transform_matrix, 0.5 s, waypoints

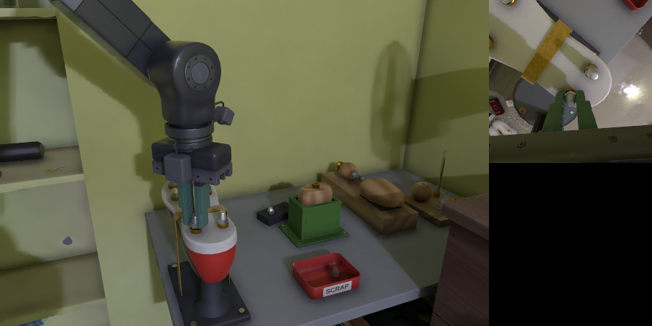R 417 -170 195, 0 0 -100, 13 -99 0, 14. Camera 31 -525 479, 77 53 -35, 56 -83 -1
matrix: 0.992 0.128 0.001 0.417 0.128 -0.992 0.002 -0.170 0.001 -0.002 -1.000 0.195; gripper: 0.014

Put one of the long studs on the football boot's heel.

matrix: 0.998 -0.055 0.000 0.417 -0.055 -0.998 0.002 -0.170 0.000 -0.002 -1.000 0.195; gripper: 0.028
